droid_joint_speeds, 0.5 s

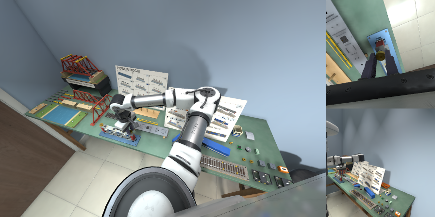R joints 49 95 -96 125 -89 82 -155, 622 89 117, -1 0 -100, -77 63 1, 21. Torso joints 684. Base. Camera 247 -19 675, 66 -16 -73, -23 -97 0

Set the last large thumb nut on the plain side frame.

[0.00, -0.01, -0.02, 0.01, -0.02, -0.01, 0.00, 1.00, 0.000, 0.000, 0.000, 0.000]
